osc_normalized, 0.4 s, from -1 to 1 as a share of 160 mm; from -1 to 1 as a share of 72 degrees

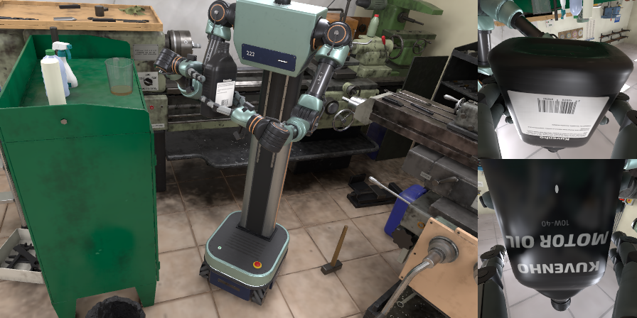R 491 -23 1387, 22 97 7, -96 23 -16, 126, tips 0 -75 146, 12 74 146, -12 75 146. L 503 -9 1326, -26 -95 18, 96 -23 15, 109, tips 0 64 145, 12 -61 147, -12 -62 147. Camera 1430 471 1776, -78 -32 -54, -44 89 10

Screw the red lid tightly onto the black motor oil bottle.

[-0.047, -0.415, -0.118, -0.050, 0.107, 0.004, -0.73, 0.000, 0.075, 0.000, 0.000, -0.083, 0.003, 0.000, -0.084, 0.003, -0.001, -0.002, 0.000, 0.000, 0.000, 0.000, -0.49, 0.000, 0.000, 0.000, 0.000, 0.000, 0.000, 0.000, 0.000, 0.000]
